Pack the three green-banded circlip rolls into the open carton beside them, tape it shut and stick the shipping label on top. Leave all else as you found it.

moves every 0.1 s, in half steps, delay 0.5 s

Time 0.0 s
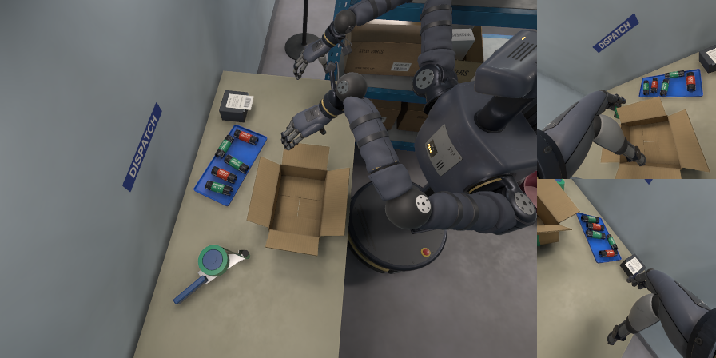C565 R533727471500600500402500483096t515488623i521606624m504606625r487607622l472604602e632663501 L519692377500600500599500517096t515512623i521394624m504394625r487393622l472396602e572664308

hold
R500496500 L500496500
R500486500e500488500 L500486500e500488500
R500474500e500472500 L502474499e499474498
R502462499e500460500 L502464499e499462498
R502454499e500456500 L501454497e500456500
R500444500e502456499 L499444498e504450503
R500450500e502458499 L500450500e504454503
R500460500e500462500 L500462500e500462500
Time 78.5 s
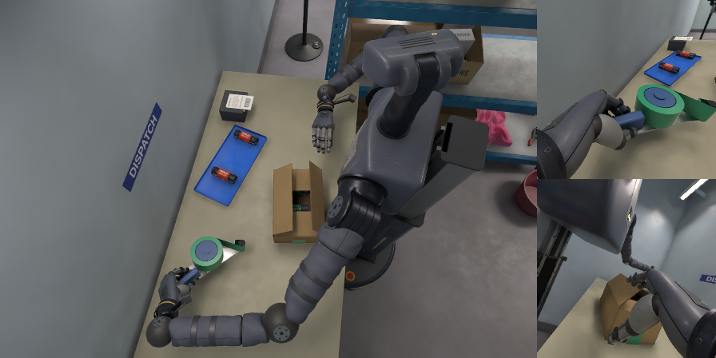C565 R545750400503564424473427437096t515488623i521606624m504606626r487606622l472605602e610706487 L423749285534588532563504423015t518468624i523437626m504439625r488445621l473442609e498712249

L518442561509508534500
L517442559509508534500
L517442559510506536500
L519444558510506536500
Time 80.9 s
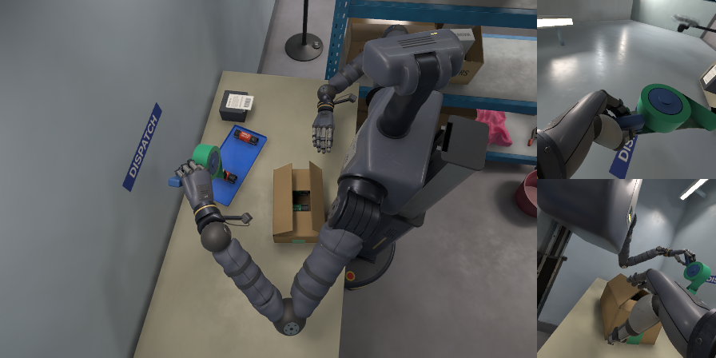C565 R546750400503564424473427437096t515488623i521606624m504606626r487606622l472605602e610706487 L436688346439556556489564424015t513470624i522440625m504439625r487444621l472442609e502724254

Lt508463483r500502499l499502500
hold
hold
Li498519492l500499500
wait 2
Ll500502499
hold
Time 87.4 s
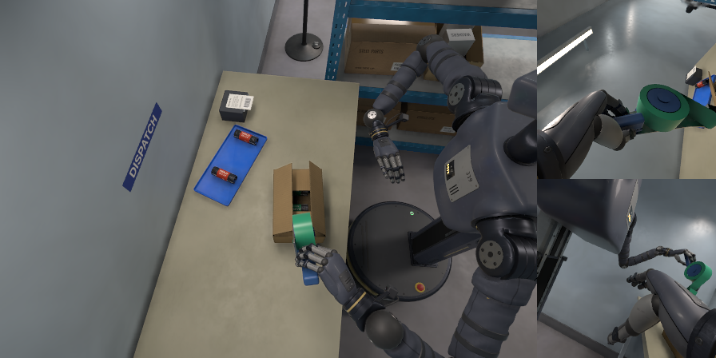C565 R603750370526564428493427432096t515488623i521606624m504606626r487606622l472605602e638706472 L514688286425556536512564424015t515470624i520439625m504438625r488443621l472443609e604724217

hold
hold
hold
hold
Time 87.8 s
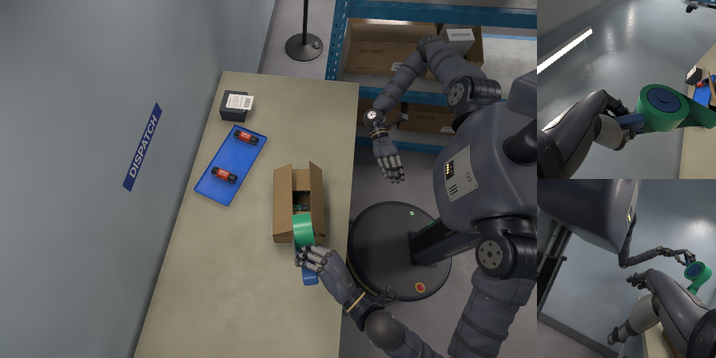C565 R602750370526564428493427432096t515488623i521606624m504606626r487606622l472605602e638706472 L514688286426556536512564424015t515470624i520439625m504438625r488443621l472443609e604724217

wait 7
Lt506465485r499501500
R498500501501500502500t500510501i500492501m500495499r500495500l500496502 L503498505
R490498503501504506500m500489499r500489500l500492504 L502496526498502501500
R478496505505508513500t500508501i500493501m500490500r500495500l500493504 L502494551496502502500i500520491r500499500
R464494510508514520500i500496500r500495500 L502494578494502501500
R455494512508516525500 L503494597492504502500e433494531
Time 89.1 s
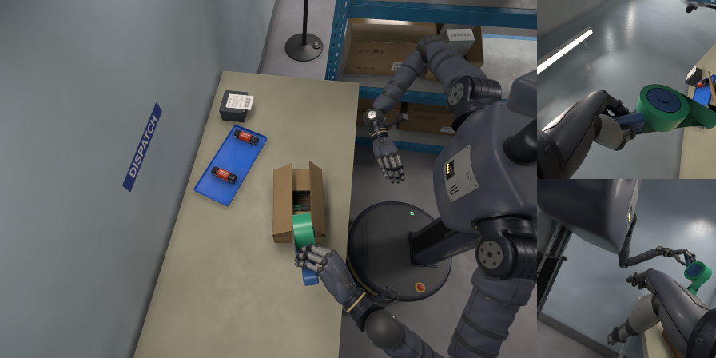C565 R602750370526564428493427432096t515488623i521606624m504606626r487606622l472605602e638706472 L514688286426556536512564424015t515470624i520439625m504438625r488443621l472443609e604724217

R450494512508518528500 L503492606490504503500m500510496r501505498l499501500e417506552
R447494512510518528500 L504492611490504503500e412510569
R447494512510518528500 L504492611490506503500e413508579
R447492512509520531500 L504492611490506503500m501511496r501502499l501500500e417504588
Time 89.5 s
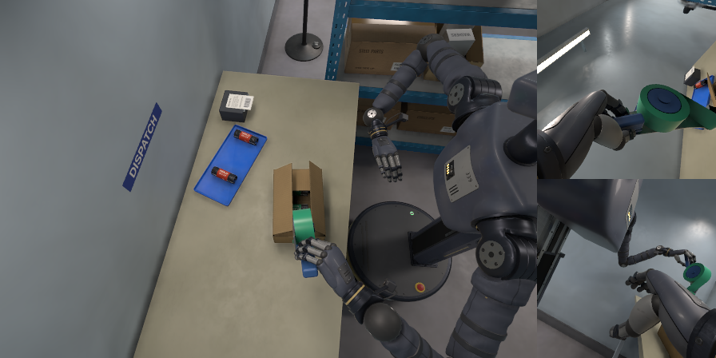C565 R600750370520567428494428431084t515498624i521598625m504597625r487598622l472598606e638705472 L514688291426557535511563423016t514470624i520439625m504439625r487443622l472443609e601722217

R450494512509520531500 L504494611490504503500e424498592
R450494512510518528500 L504492611490504503500e432492594
R449494511510518528500 L504494611490506503500e438488598
R446494510511520530500e507516496 L503494609490506503500e447482597
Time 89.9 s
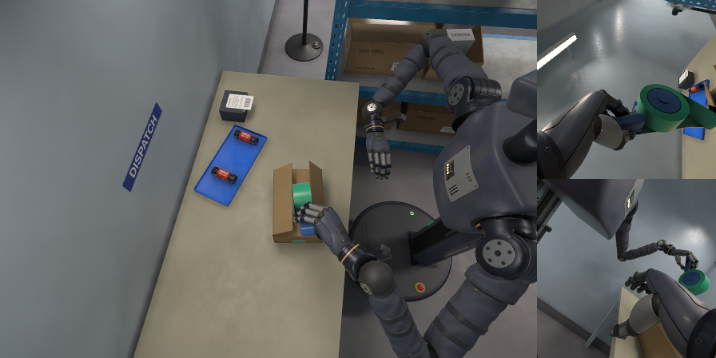C565 R588749373497574432499432426081t515498624i521595625m504595625r487596622l472596606e639701473 L514687314426559532508556418016t514470624i520439625m504438625r487444621l471443609e584722227

R448496509510520528500e511528492 L504494608490504503500e454480598
R448496509509518529500 L504492608490504503500e462478596
R448496509509518531500 L505494610492506502500e467468589
R446496510511520530500 L503500609492506502500e469450575
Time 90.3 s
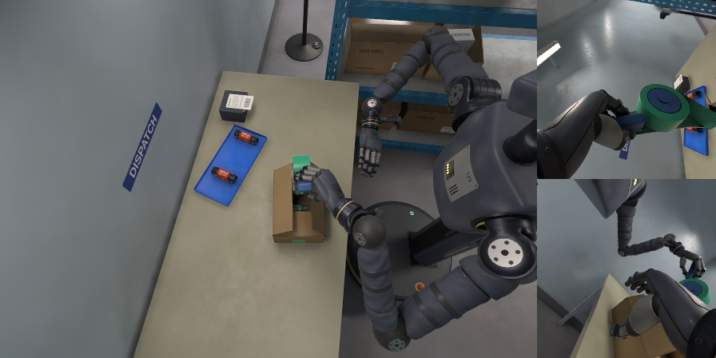C565 R575748376472575440503438421081t515498624i521595625m504595625r487596622l472596606e640699474 L514686338426560529504548413016t514470624i520439625m504438625r488444621l472442609e567722247

R446496510510520528500 L502512607490504503500e477458573
R448496509510518528500 L502526598489504501500e490478575
R448498509510518528500 L503554580489504501500
R452498507509516527500 L502578555489504501500t506466485l501501499
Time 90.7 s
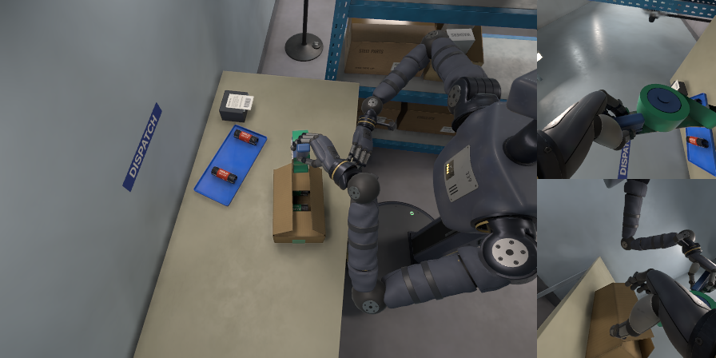C565 R562746378448570452504445416081t515498624i521595625m504595625r487596622l472596606e641704473 L515685362426561526500540408015t515470624i520439625m504438625r488444621l472442609e556717269

R463498503507512521500 L501594524491502500500l501499500
R476496501505508513500 L500594500494502501500
R488498499502506508500 L500576491494500501500m500511495l499500500
R496500500 L501550493496500500500l500501500
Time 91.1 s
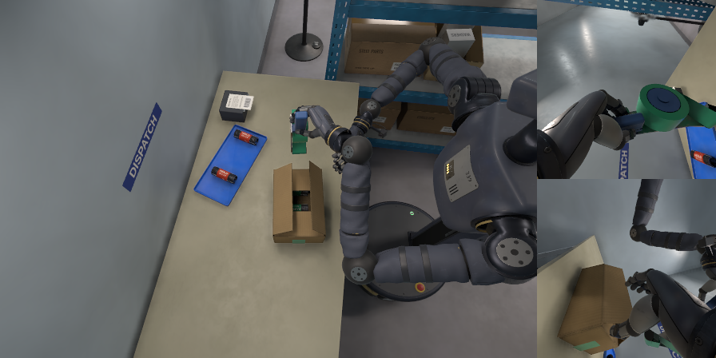C565 R550745381427560466503453412081t515498624i521595625m504595625r487596622l472596606e640710471 L515688386426563523497532405015t515470624i520439625m504438625r488444621l472442609e551709286

L504524498
L502510499
L502500499
L501498497500500500500
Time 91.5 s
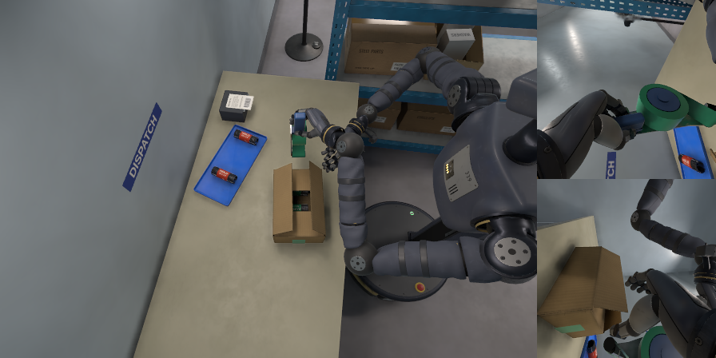C565 R541745383416549476502459409081t515498624i521595625m504595625r487596622l472596606e639716467 L515708393426564519495524403015t515469624i520439625m504438625r488444621l473442609e554716289

hold
hold
hold
hold
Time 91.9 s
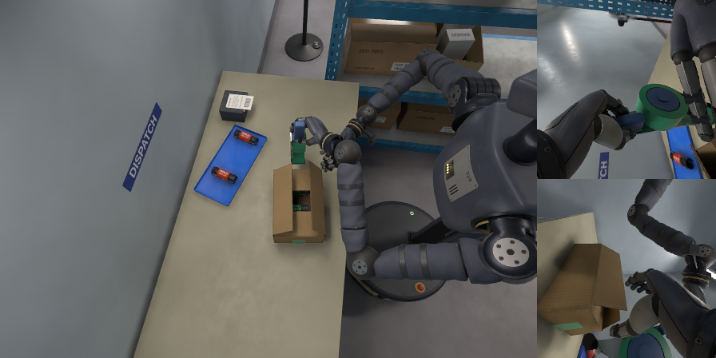C565 R540745384415547477501459409081t515498624i521595625m504595625r487596622l472596606e640718467 L515715392425564518495521402015t515469624i520439625m504438625r488444621l472443609e556719288

L502496499
hold
hold
R479502499 L502498490497502499500
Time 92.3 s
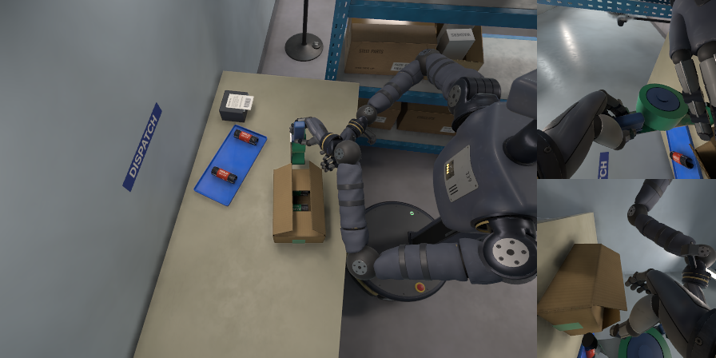C565 R540745383415547477501458409081t515498624i521595625m504595625r487596622l472596606e640718467 L515715392425564517495521402015t515469624i520439625m504439625r488444621l472443609e556719288

R457508500 L501500481493502499500
R442520501 L499502476493502499500
R438530503 L498504479493502499500
R448536500e466534473 L501500488
R460540501 L503498496
R473542500
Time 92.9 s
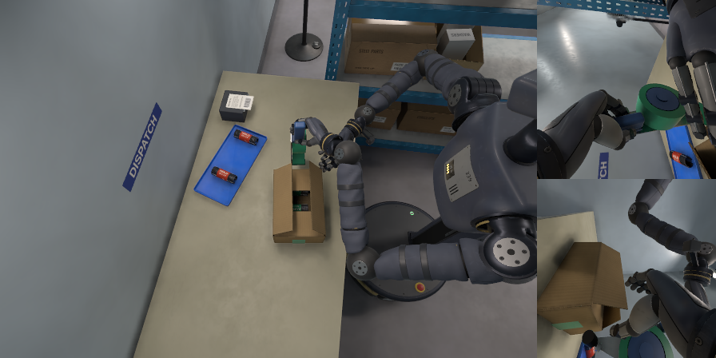C565 R537745384415547477501459409081t515498624i521595625m504595625r487596622l472596606e638718467 L515715391426565517494519402015t516469624i520439625m504439625r488444621l472443609e556719287

R483540498 Lt504466485i500522490r499501500
R489534497502500499500
R494530497i501497501
R496522497i502497501 Lt503466485r500498501
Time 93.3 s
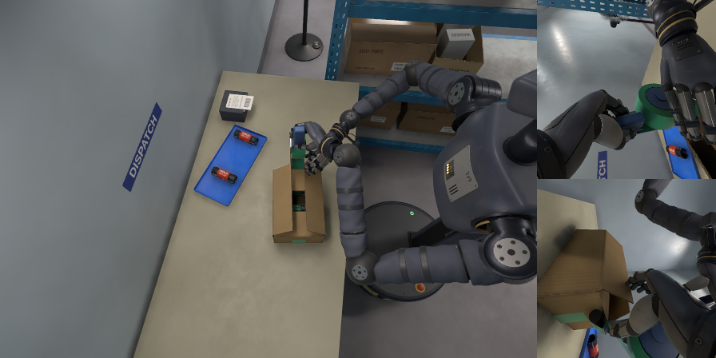C565 R525752384415547477502458409082t515498624i521595625m504595625r487596622l472596606e630725461 L515716387426566515493514401015t516469624i520438625m504439625r488445621l472443609e555717284

R497514499
hold
Ri503498500 Lt503466485r501502499l498499500
hold
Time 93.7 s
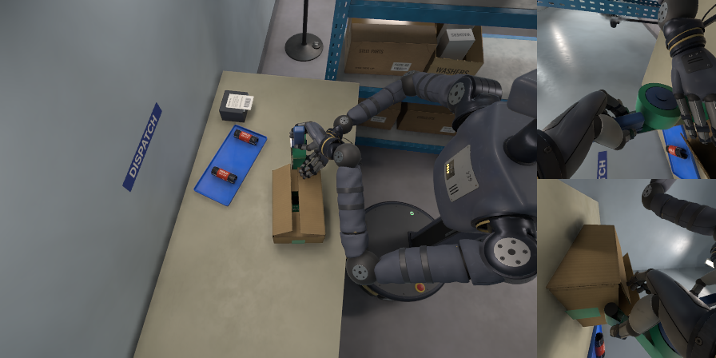C565 R521759384415547477502458409082t515498624i520596625m504595625r487596622l472596606e628732456 L515716387426566515493514401015t516469624i520439625m504439625r487445621l472443609e555717284

Ri503497501 Ll501500500
R502502499
hold
Rt500503500i501496500m500498500r500498500l500499500
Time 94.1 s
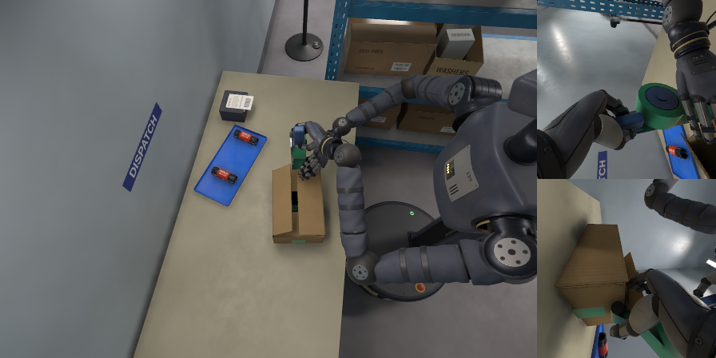C565 R521761384415547477502458409082t515498624i520596625m504595625r487596622l472596606e628735454 L515716387426566515493515401015t515469624i520439625m504439625r487443622l472443609e555717284

Rt500511500i500489500m500489500r500489500l500492503
Rt500512500i500489500m500488500r500488500
Rt500510500i500488500m500490500r500489500l500490502
Rt500499500i501489500r500495500
Rt501507500i501495501m500500499r500499500l500498500
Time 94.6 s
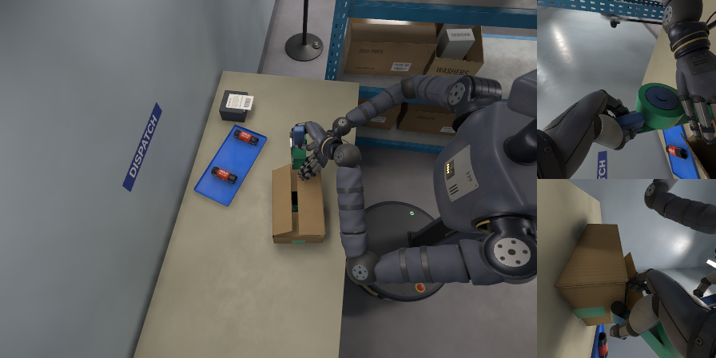C565 R521761384415547477502458409081t515498624i521595626m504595625r487596622l472596606e628735454 L515716387426566515493515401015t515469624i520439625m504439625r488444622l473442609e555717284

Rt501521498i500489500m500498499r500501500 L502498499500502500500
Rt503536494i500481500m500494499
Rt503540491i500477499m500492499
Rt502535491i500476498m500491499r500499500l500499500 Lt503467485r500502499l498500500
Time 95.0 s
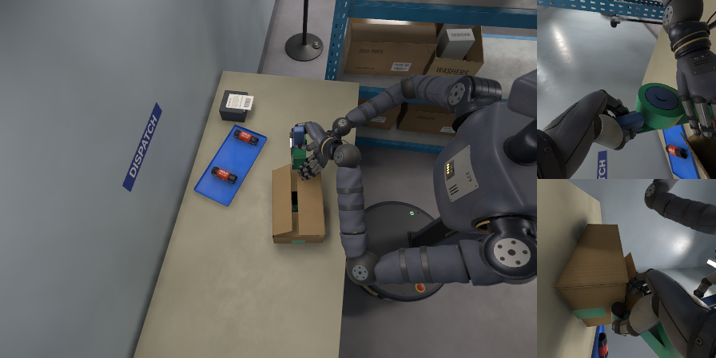C565 R521761383415547477502458409065t515507624i520591625m504582625r487583622l473585610e628735454 L515716387426566515493515401015t515469624i520439625m504439625r488444622l473442609e555717284

Rt497488501i502494500m500504501l500498500
Rt496482502
Rt495481501i502496500m500507501
Rt497490500i502496500
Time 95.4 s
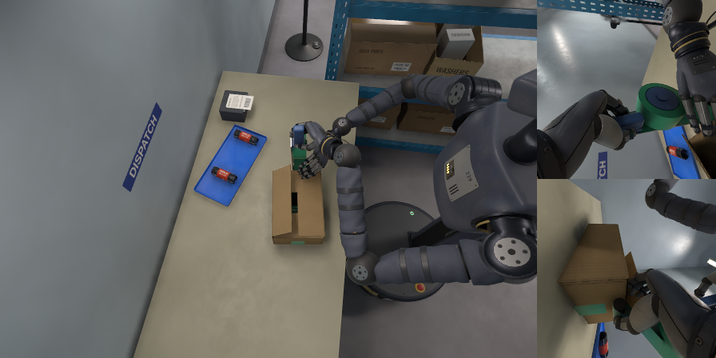C565 R521762384415548477501458409047t517520624i520586625m504578624r487583622l473585609e628734454 L515716387426565515493514401015t514469624i520439625m504438625r488443622l472442609e555717284

Rt500500499 Lr500504498l499500500
R501500502t501499500i502501500m500505500r500504500l500504500
R509486504t501491500i503511500m500514500r500513500l500509499 Ll502500500
R520468508503498501500i503514499l500508498
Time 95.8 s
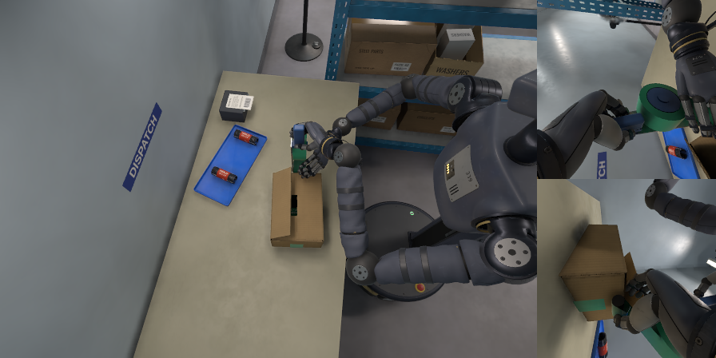C565 R521761383415547477502458409052t515513625i520582626m504579625r487582622l473584609e628735454 L515716387426566515493514401015t514470624i520439625m504438625r487443622l471441609e555717284

R540448508i502513499
R561432504500498500500i502508499l500504498 L502496499t505466486r501503499l499501500
R575430501i501504500e541426553 L500486496503498501500
R580436499i498498500e546426546 L497474490506498499500
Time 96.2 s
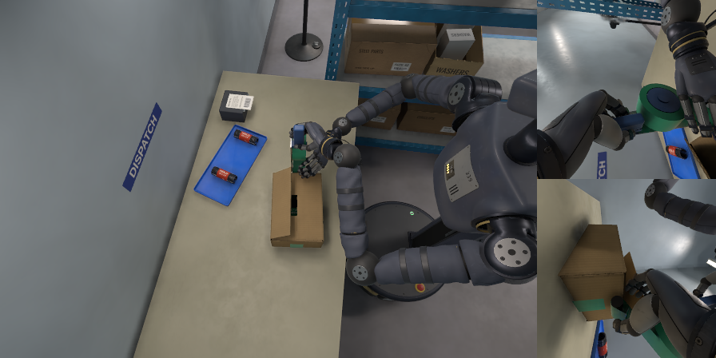C565 R521761384415547477501458409060t514508624i521583626m504584625r487584622l473587609e628734454 L515716387426566515493514401015t514470624i520439625m504438625r487444621l470441609e555717284

R568450496i498496501e543446530 L496468484509498500500t505466485l502500500
R548466497 L497466481510498502500
R527480500i499498500 L497466481512498501500
R512490498 L500464482513500500500l498500500
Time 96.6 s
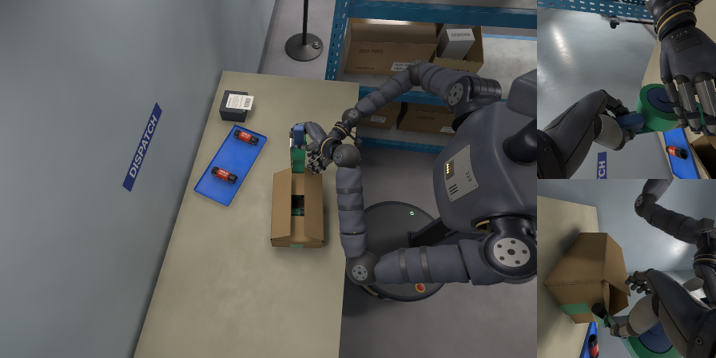C565 R531749385415547476503459409082t515499624i523598625m504594625r487595622l473594607e633725462 L515716387426566515493514401015t514470624i520439625m504438625r487444621l471442609e555717284

L502470478514500502500
L500474475513500502500l501501500
L500482470509500500500
L501486472506500499500t506466485l499499500
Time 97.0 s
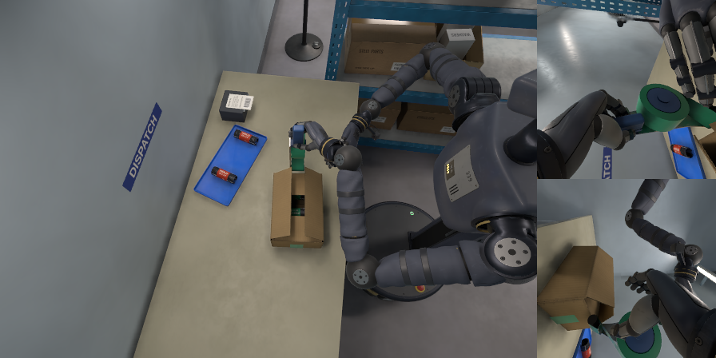C565 R544739385415547476503459409081t515499624i522595626m504594625r487595622l473595606e642713469 L514710384426564518494520402015t514470624i520439625m504438625r487444621l472442609e554717281

L501494479504500500500
L502496490
Lt505466485r500502499l502501500
L502496499
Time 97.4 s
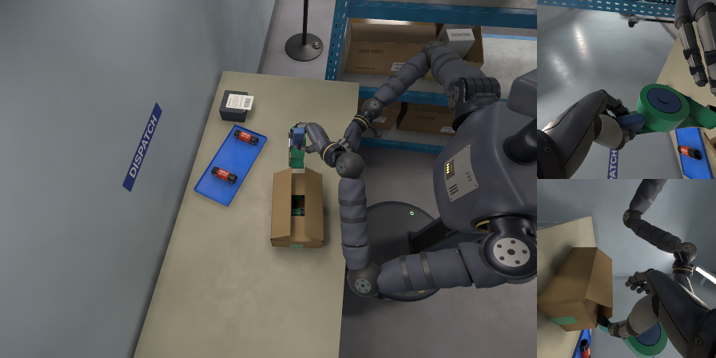C565 R544739385415547476503459409080t515499624i521594625m504594625r487595622l473595606e643712469 L513704379425562523494529404016t514470624i520439625m504438625r487444621l471442609e555717276

hold
Lt506466485l499500500
hold
R495508491500502500500 L505500513500500500500
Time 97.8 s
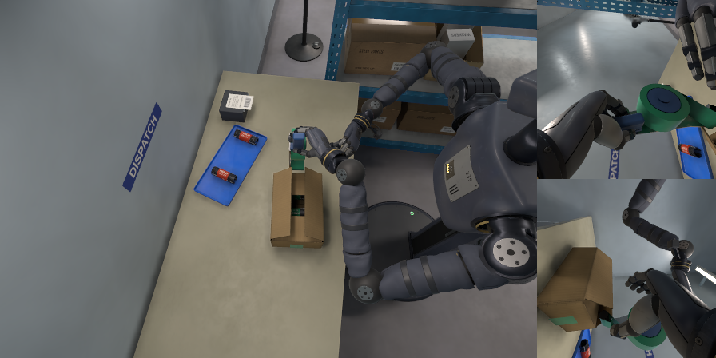C565 R544739385415547476503459409080t515499624i521594625m504594625r487595622l473595606e643712469 L514703376425561525494531405016t514470624i520439625m504438625r487444621l470441609e556718272

R488520477500504500500 L510506533496500500500l502500500
R483526471500506500500 L512524545491500500500
R482526473500506500500 L510542549489500501500
R488518481 L509546538489500501500
L507538521493500499500
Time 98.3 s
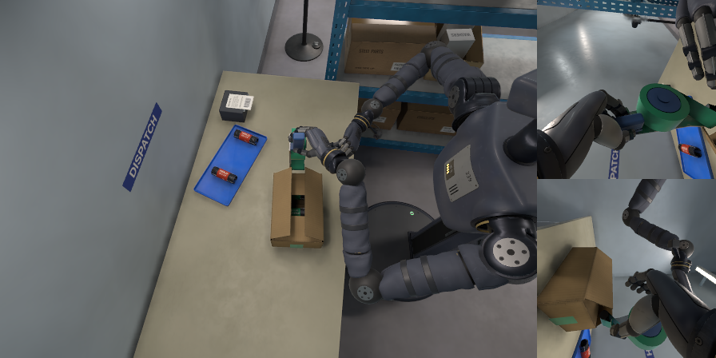C565 R544739385415547476503459409080t515499624i521594625m504594625r487595622l473595606e643712469 L513703376425561525494531405016t514470624i520439625m504438625r487444621l471441609e556718272

L505524509496500500500
L502510504
L501502502
hold
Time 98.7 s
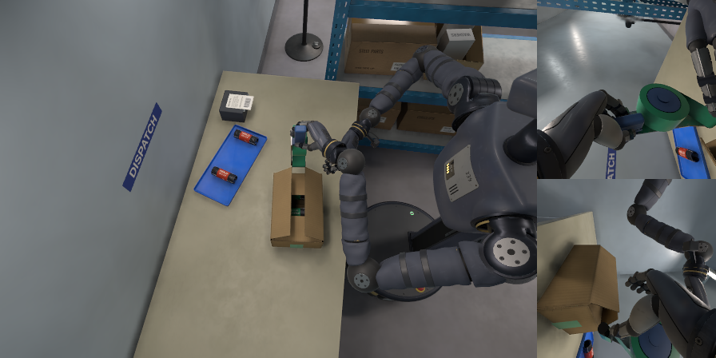C565 R541744380414547479499459409080t515499624i521594625m504594625r487595622l473595606e636715468 L515708385425563521494525403016t514470624i520439625m504438625r487444621l472441610e555718280

hold
hold
R479502499 L502500490497502499500
R456508502 L501504481496502500500
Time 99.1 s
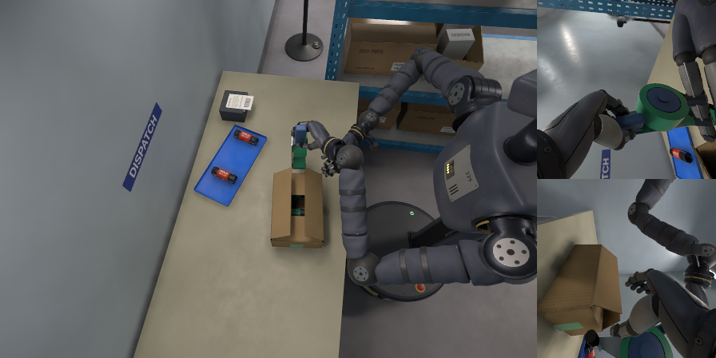C565 R541745378414547480499459409080t515499624i521594625m504594625r487595622l473595606e635716467 L516714388425563518494520402016t514470624i520439625m504438625r487444621l472441610e556720283

R443520503 L497506477496502500500
R438530503 L498506479495502498500
R447536503 L501500488
R460540501
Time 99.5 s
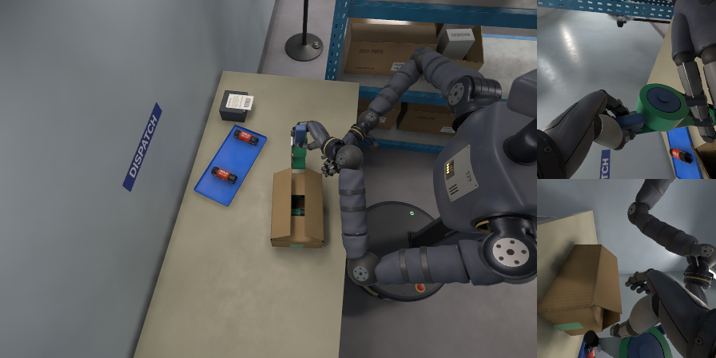C565 R540745379414547479499459409080t515499624i521594625m504594625r487595622l473595606e635716467 L516715388425564518494520402016t514470624i520439625m504438625r487444621l472441610e556720284

R473540500e491536473
R484538499 L502498499
R490534498i501499501
R492530497 Lr500501500l500501499
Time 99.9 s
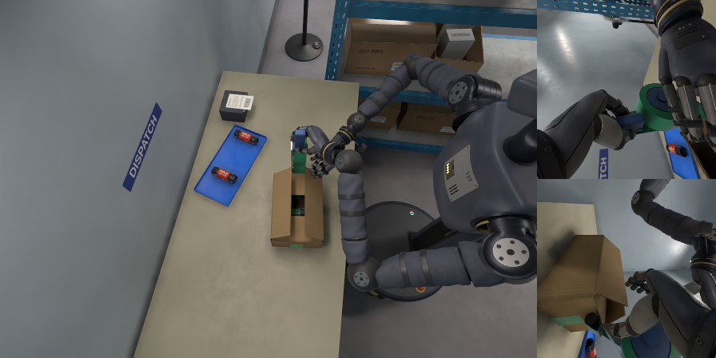C565 R529749379414547479499459409080t515499624i521594625m504594625r487595622l473595606e628721464 L515716384425565516493516402015t515470624i520439625m504439625r487444621l472441610e556719280

R495520498i502498501
R499510498 Lr500500501
R500506500i502498500
Lr500498501
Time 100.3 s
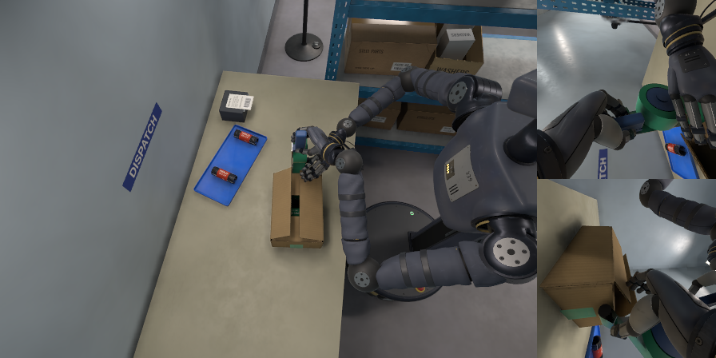C565 R522757379414547479499458409081t514499624i520596625m504594625r487595622l473595606e626730457 L516717383426565516492515401015t515470624i520439625m504439625r487444621l472441610e556719280

Lr500497501l499501500
Lt504466485r501500499l497500500
Ri502497501
R499502498502498499500 L499496503500498500500t503466485r501504498l502500500
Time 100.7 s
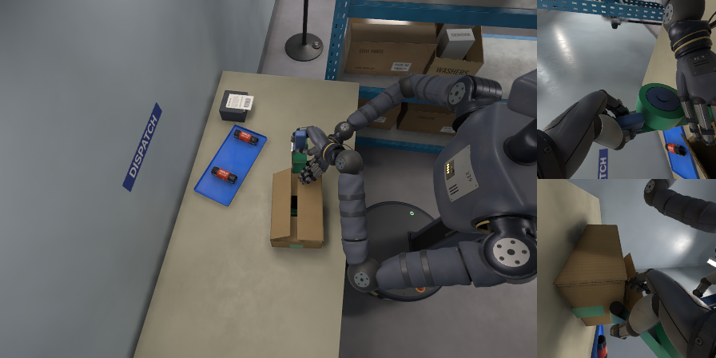C565 R521761379414547479499458409081t515499624i520595626m504594625r487595622l473595606e626734454 L516716383426565516492516402015t515470624i520439625m504439625r487444622l472442609e556719279

R497502499502494499500 L497494504503496501500t504466485r500505498l503499500
R498502501502492499500 L495494498503494501500
R498500501503492501500 L495496491l501501500
R498500501i502498500 L500496491500498500500r501502499l500501500
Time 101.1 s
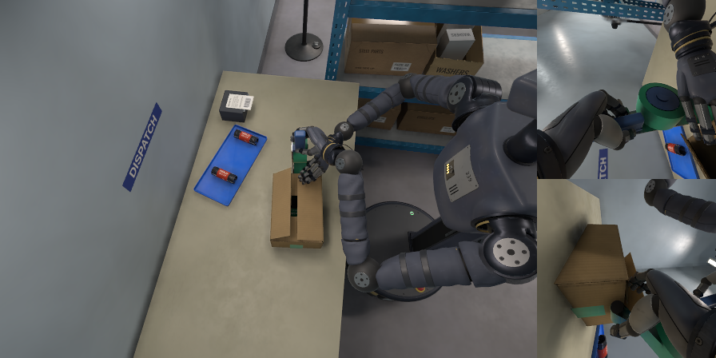C565 R521761379414547479499458409081t515499624i520595625m504594625r487595622l473595606e626734454 L516716383426565516492516402015t515470624i520439625m504439625r487442622l470442609e556719279

hold
hold
hold
Ri501498500
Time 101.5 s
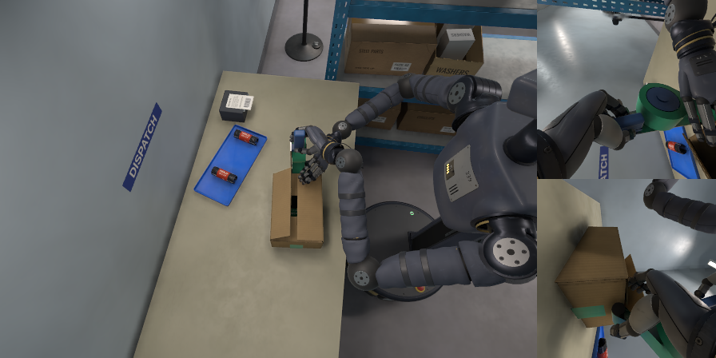C565 R520761379415547476503458409080t515499624i521594626m504594625r487595622l473595606e626734454 L514716383425564514496516401015t514470624i520439625m504439625r487444621l473441609e556719280

Rt500504500i500494500m500496500r500496500l500489503
Rt500512500i500487500m500488500r500488500l500488503 L499502498
Rt500512500i500487500m500488500r500488500 L497504499
Rt500503500i500495500m500499500r500495500l500500501
R501502502500500500500t501514500i500490501m500501500r500499500l500502500
Rt502529497i500482500m500497499l500501500
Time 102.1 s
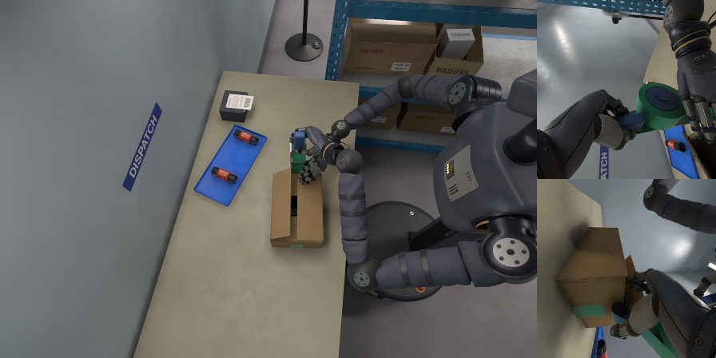C565 R520761379415547475504459409080t515499624i522594625m504594625r487595622l473595606e625734454 L515716382425564514496516401015t515470624i520439625m504439625r488444621l472442609e556719280

Rt503539492i500475499m500491499
Lm501510496l498500500
Rt498493500i501496500m500500501r500498500l500498500 L502502499
Rt495485501i502497500l499500500
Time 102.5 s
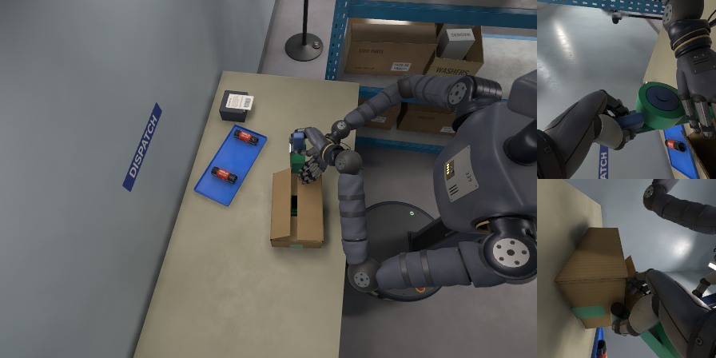C565 R520761379415547475504459409066t515507624i521591625m504584625r487583622l473585609e625734454 L514716382425564514496516401015t515470624i520439625m504439625r488444621l472442609e556719280

Rt495483501l499500500
Rt496491500l500499500
Rt500499500i502497500 Lt506466485i500520491r500503499l502500500
Rt501503500
